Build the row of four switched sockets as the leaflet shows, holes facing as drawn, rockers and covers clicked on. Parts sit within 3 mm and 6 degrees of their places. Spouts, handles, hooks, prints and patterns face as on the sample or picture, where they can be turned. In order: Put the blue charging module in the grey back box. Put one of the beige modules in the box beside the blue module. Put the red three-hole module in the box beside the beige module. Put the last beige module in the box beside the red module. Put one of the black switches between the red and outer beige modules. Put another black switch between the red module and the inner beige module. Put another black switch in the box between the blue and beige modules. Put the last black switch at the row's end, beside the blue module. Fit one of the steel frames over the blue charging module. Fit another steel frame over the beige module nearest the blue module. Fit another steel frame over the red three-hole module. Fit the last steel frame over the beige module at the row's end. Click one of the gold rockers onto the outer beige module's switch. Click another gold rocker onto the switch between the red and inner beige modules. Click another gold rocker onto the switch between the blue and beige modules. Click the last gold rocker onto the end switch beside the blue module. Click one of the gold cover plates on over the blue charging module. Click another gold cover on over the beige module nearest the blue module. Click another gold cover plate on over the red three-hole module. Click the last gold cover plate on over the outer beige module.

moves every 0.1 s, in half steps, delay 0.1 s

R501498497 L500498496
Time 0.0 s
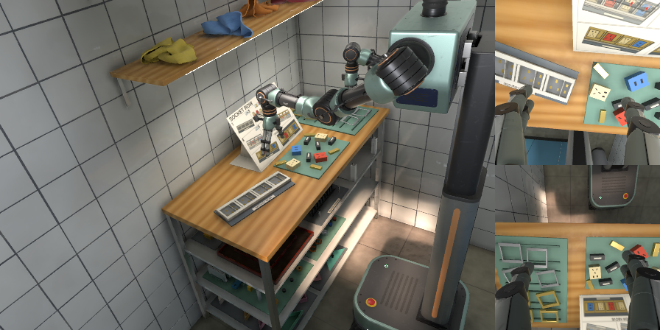C534 R595700652500600500445500416126t500425646i512574647m488574647e663668621 L498710596500600500554500584126t500575645i512426647m488426647e552645536

L496496489
L487494479
L478492455501504504500
L466488432502508506500
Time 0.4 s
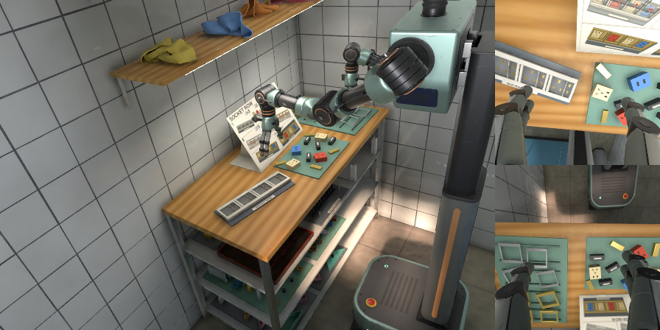C534 R595700652500600500445500416126t500425646i512574647m488574647e663668621 L496710593500600500555500584126t500575645i512426647m488426647e551646535

L471486410503512507500
L481482398503514512500
L499484390503516512500
L515484393503516512500
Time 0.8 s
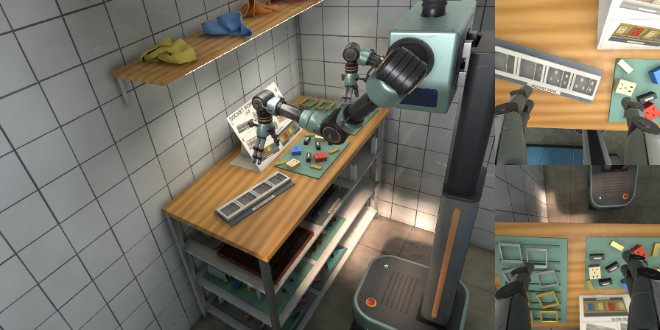C534 R594700652500600500445500416126t500425646i512574647m488574647e663668621 L491707574493600503562502578126t500575645i512426647m488426647e556658525

L529484396503516512500
L541484397504516511500
L549484401504516511500
L554484403505516513500
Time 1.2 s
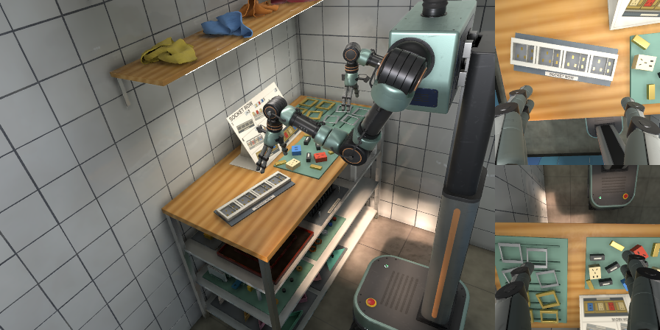C534 R595700652500600500445500416126t500425646i512574647m488574647e663668621 L497704553485599508571505571126t500575645i512426647m488426647e568671510

L562482406504516511500
L566482411506516510500
L565484416506514509500
L564486423503510507500
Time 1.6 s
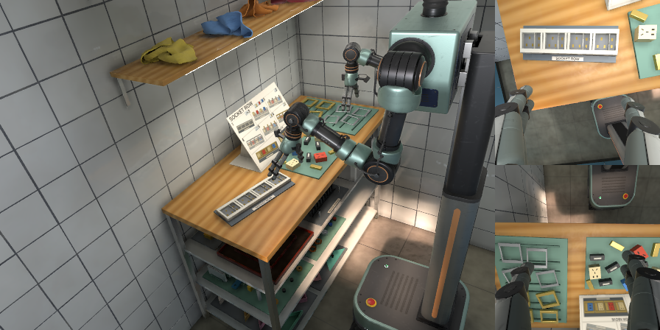C534 R595700652500600500445500416126t500425646i512574647m488574647e663668621 L510700534478596514578509562126t500575645i512426647m488426647e582679490

L552488441502506506500
L536492462
L520496479
L508498493
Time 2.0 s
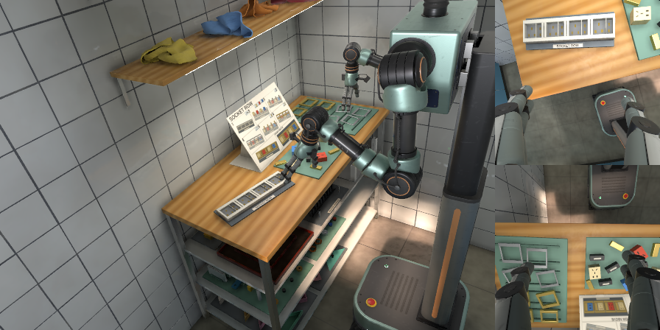C534 R595700652500600500445500416126t500425646i512574647m488574647e663668621 L520698523475595516580511559126t500575645i512426647m488426647e592679472

hold
hold
hold
hold
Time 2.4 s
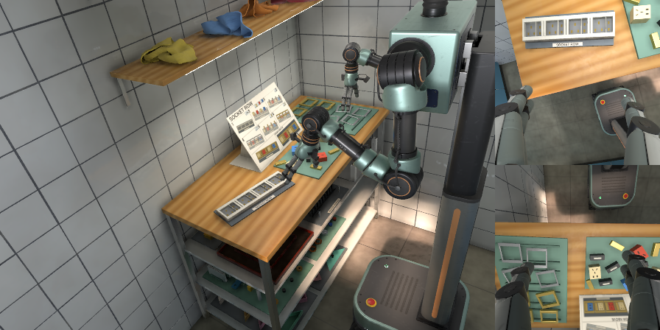C534 R594700652500600500445500416126t500425646i512574647m488574647e663668621 L520698522475595516580511559126t500575645i512426647m488426647e592678471

hold
L502498495
hold
hold
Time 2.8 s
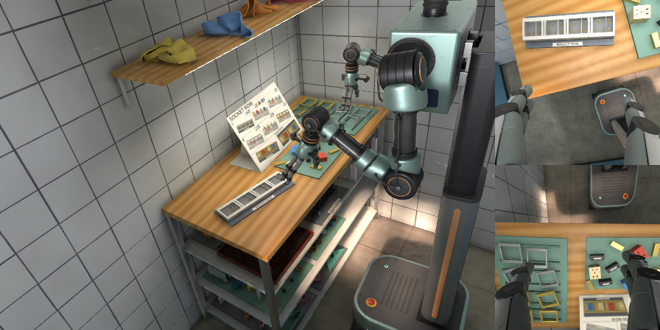C534 R595700652500600500445500416126t500425646i512574647m488574647e663668621 L520698522475596516580511559126t500575645i512426647m488426647e592678470

hold
B502504504
B505514515
B510527529
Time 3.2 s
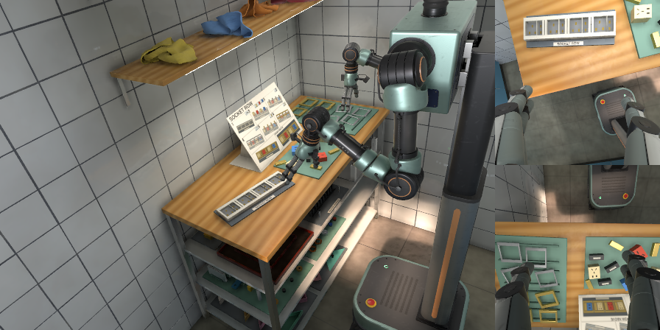C534 R593700651500600500446500416126t500425646i512574647m488574647e662668621 L520698521475595516579511560126t500575645i512426647m488426647e592678470

B515540543
B519550554
B520556559
B520558562
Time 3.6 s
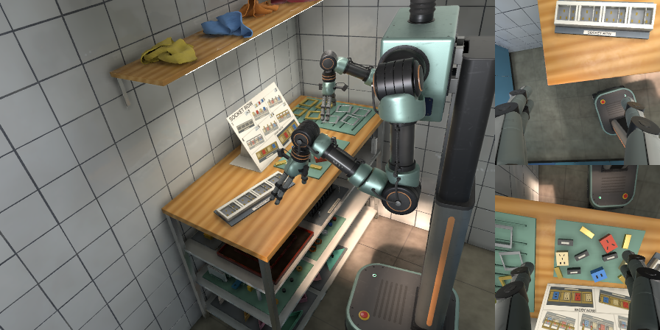C534 R560700632500600500458500409126t500425646i512574647m488574647e637668613 L506698493473596512571511570126t500575645i512426647m488426647e584678454

B519556560
B517551556
B515543546
B511531534
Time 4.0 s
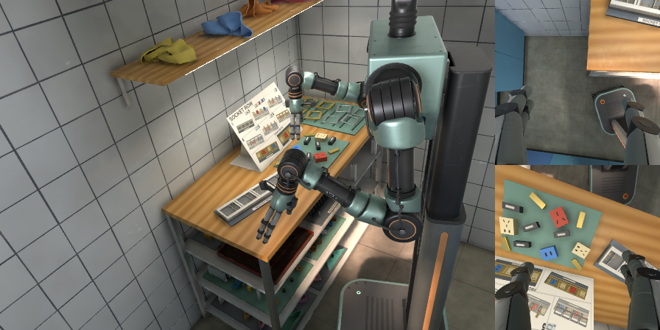C534 R524700602500600500474500403126t500425646i512574647m488574647e602668596 L494698455472596508558510581126t500575645i512426647m488426647e578678431

B506517519
hold
hold
hold
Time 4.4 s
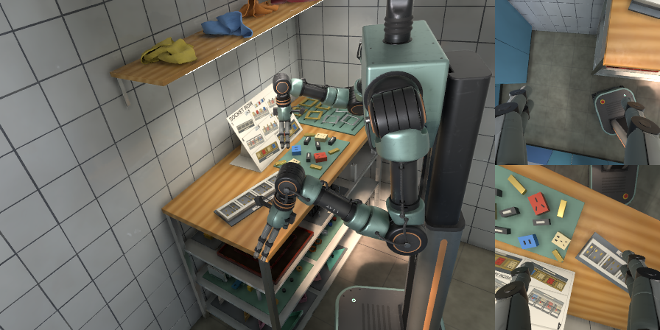C534 R514699592500600501479501402126t500425646i512574647m488574647e590668588 L491698444471596507554510584126t500575645i512426647m488426647e577678422

hold
hold
hold
hold
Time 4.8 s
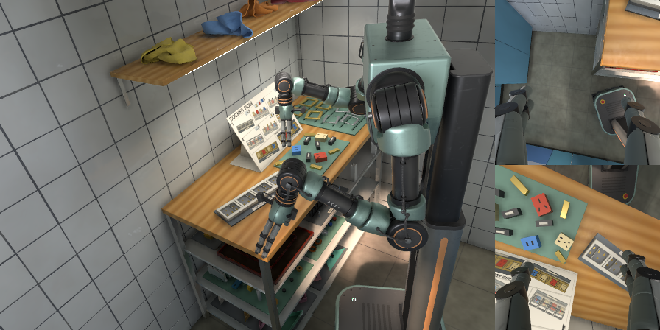C534 R515700593500600500479500402126t500425646i512574647m488574647e590668588 L492698445471596506554511584126t500575645i512426647m488426647e577678422

hold
hold
hold
R504506511500504500500t500503500i500497500m500497500
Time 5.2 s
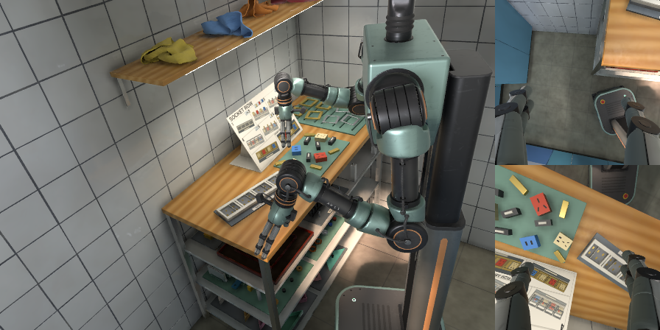C534 R515700593500600500479500402126t500425646i512574647m488574647e590668588 L492698445471595506554511584126t500575645i512426647m488426647e577678422

R505514524500510500500t500512500i500489500m500489500
R510524541500528500500i500488500m500488500
R516532556500546500500t500510499i500489499m500489499
R517538564500558500500t500507499i500490499m500490499
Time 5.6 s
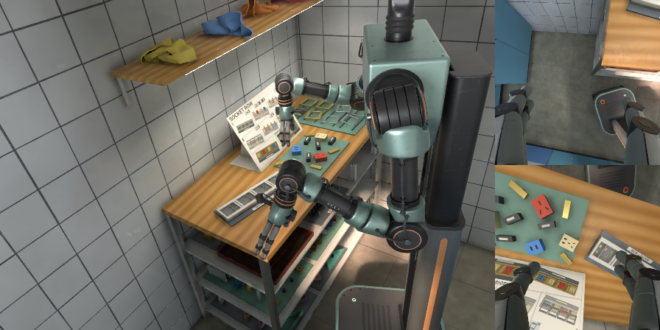C534 R516704599500600500465500406109t500436646i512563647m488563647e592665592 L492698445471596506554511584126t500575645i512426647m488426647e577678422

R517540569501564502500t500506500i500489500m500489500
R517540569501568502500t500506500i500488500m500488500
R518540566500568500500t500506500i500487500m500487500
R516542562500566500500t500507500i500488500m500488500
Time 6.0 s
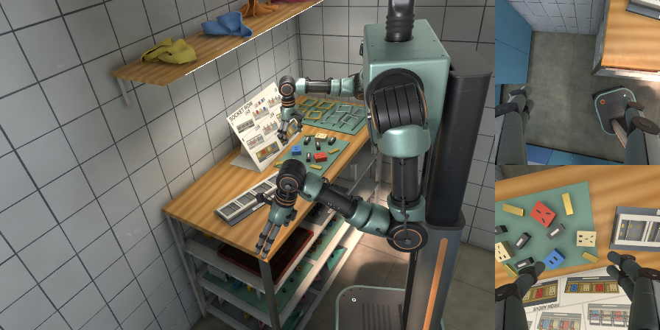C534 R520713614500600500426500433089t500443646i512550647m488550647e597659600 L492698445471595506554511584126t500575645i512426647m488426647e577678422

R516546561502566499500t500508500i500488500m500488500
R515552559503568501500t500509500i500495500m500495500
R511554549501566502500t500509500i500495500m500495500
R509560539501560502500t500509500i500497500m500497500
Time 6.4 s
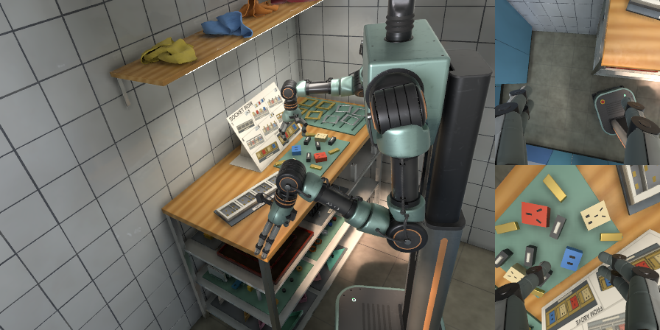C534 R523724627500600500403500476069t500452646i512539647m488539647e598657602 L492698445471596506554511584126t500575645i512426647m488426647e577678422

R507558527500548500500t500509500
R506548515502530499500t500504500i500494500m500494500
R504532505503514501500t500519497i500483497m500483497
R503518501t500505500i500497500m500497500
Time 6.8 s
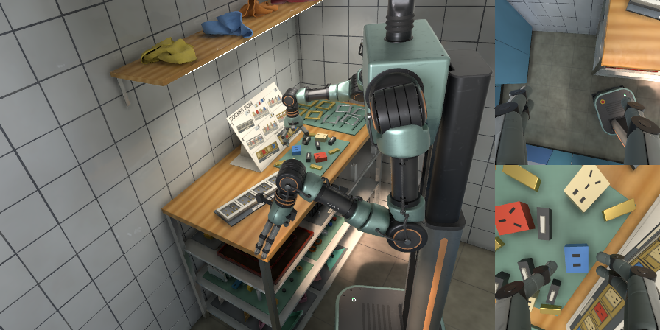C534 R524735633500600500400500506056t500461646i512534647m488534647e594660600 L492698445471596506554511584126t500575645i512426647m488426647e577678422

R504510499t500500501i500504500m500504500
R501502497500500500500t500493501
hold
hold
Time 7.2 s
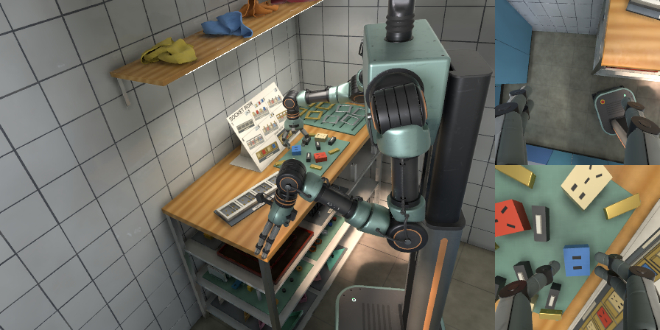C534 R524738633500600500400500508052t500464646i512534646m488534646e594661599 L492698445471595506554511584126t500575645i512426647m488426647e577678422

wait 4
R503496497
hold
hold
hold
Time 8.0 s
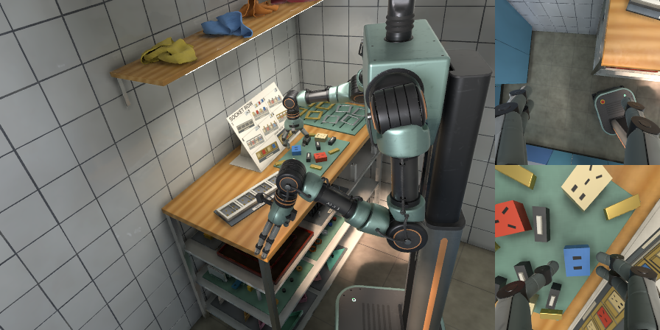C534 R524737633500600500400500508055t500463645i512535646m488535646e594661599 L492698445471596506554511584126t500575645i512426647m488426647e577678422

R502506499
R502514499
R502520499
R499522498
R499522498
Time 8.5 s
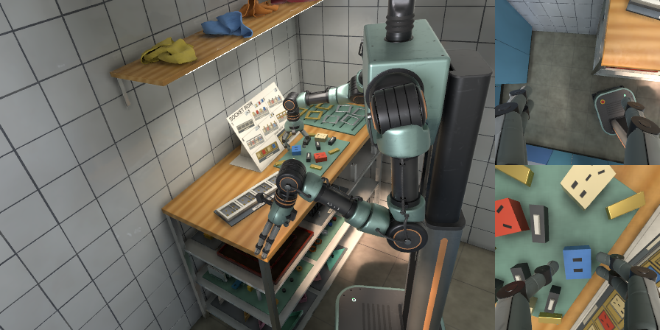C534 R524740633500600500400500508055t500463645i512535646m488535646e593661598 L492698445471596506554511584126t500575645i512426647m488426647e577678422

R501516497
hold
hold
R502498499
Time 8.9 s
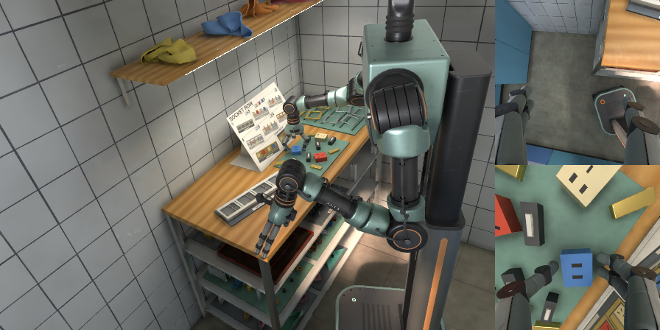C534 R524744633500600500400500508055t500463645i512535646m488535646e591663596 L492698445471596506554511584126t500575645i512426647m488426647e577678422

hold
Rt500504500i500496500m500496500
R501498497t500512500i500488500m500488500
Rt500512500
Rt500503499i500498500m500498500
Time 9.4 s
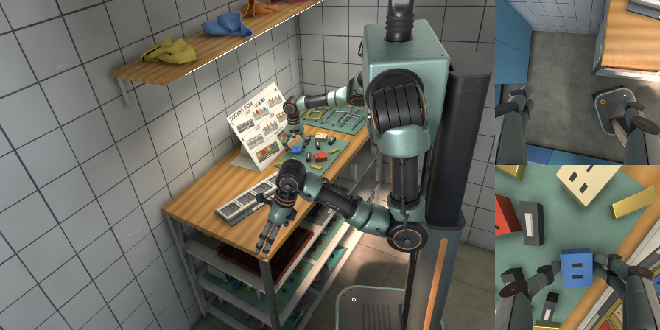C534 R524744633500600500400500508043t500469646i512530646m488530646e591663596 L492698445471596506554511584126t500575645i512426647m488426647e577678422

Rt500508498i500495499m500495499
Rt500516495i500489497m500489497
Rt500520494i500485496m500485496
Rt500518494
R501496497t500519494i500484496m500484496
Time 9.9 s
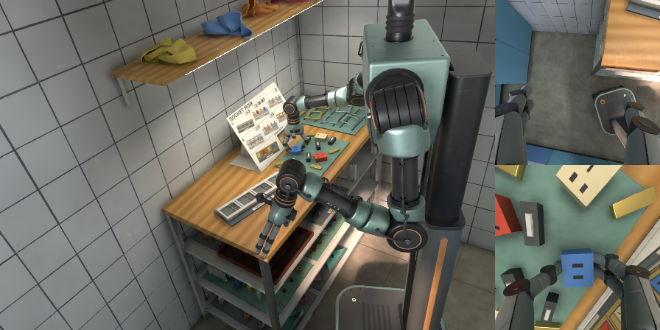C534 R524744633500600500400500508038t500472645i512528646m488528646e591663596 L492698445471596506554511584126t500575645i512426647m488426647e577678422

R501484497
R500466496500498500500
R492446480500492500500
R481436458500486500500
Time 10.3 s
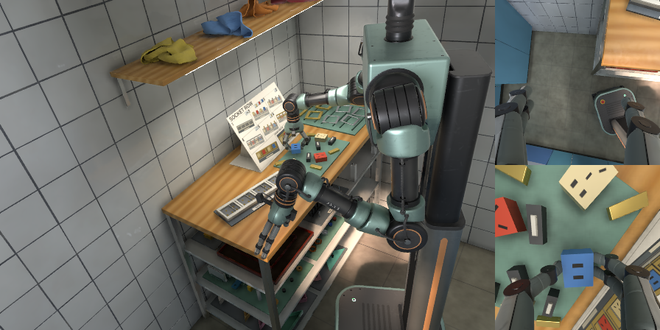C534 R524740632500600500400500506038t500472645i512528646m488528646e592662597 L492698445471596506554511584126t500575645i512426647m488426647e577678422

R470446430500476500500
R460466410500466500500
R454482402500460500500
R454492402500458500500
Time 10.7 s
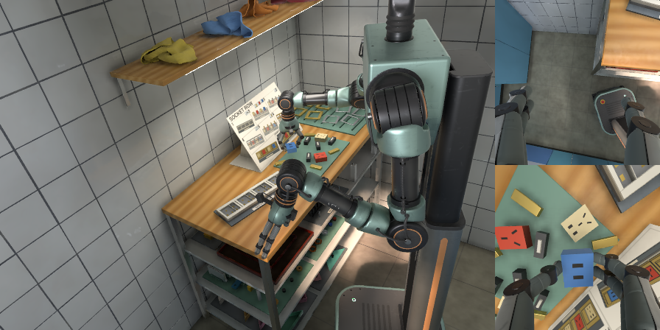C534 R516731617500600500401500486038t500472645i512528646m488528646e593664594 L492698445471596506554511584126t500575645i512426647m488426647e577678422

R454496402500460500500
R454498402500460500500
R454500402500460500500
R455500404500460500500
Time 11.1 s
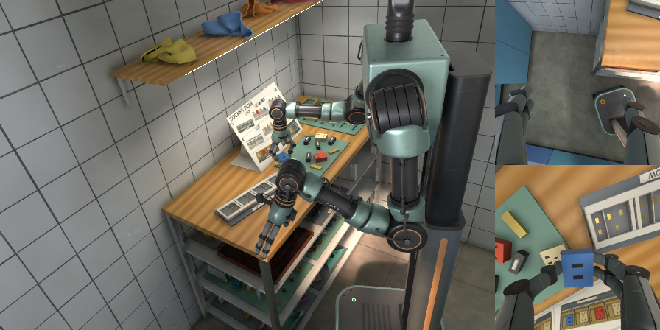C534 R506731597500600500410500457038t500472645i512528646m488528646e584672578 L492698445471596506554511584126t500575645i512426647m488426647e577678422

R459504409500466500500
R464510422500474500500
R476514445500484500500
R486514469
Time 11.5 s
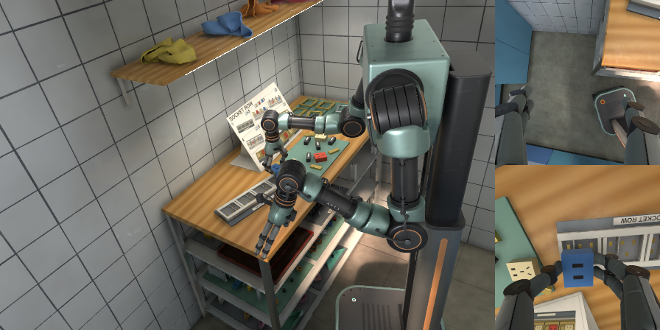C534 R498732578501600500422500438038t500472645i512528646m488528646e576676562 L492698445471596506554511584126t500575645i512426647m488426647e577678422

R495514487499498503500
R500510496
hold
R502500499
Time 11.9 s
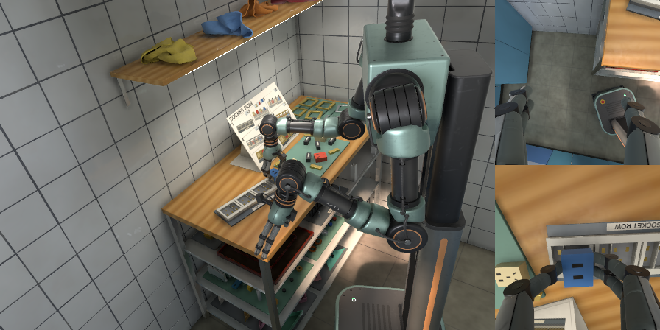C534 R496735576499600500423499436038t500472645i512528646m488528646e574676558 L492698445471596506554511584126t500575645i512426647m488426647e577678422

hold
hold
R503506501
R503516501
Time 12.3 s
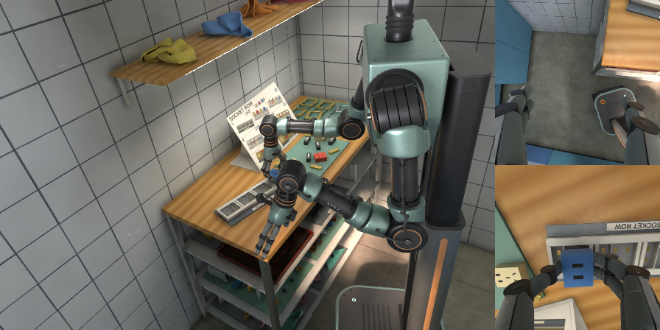C534 R496735576499600500423499436038t500472645i512528646m488528646e574676558 L492698445471596506554511584126t500575645i512426647m488426647e577678422

R504520500
R503518501
R502516499
R502512499
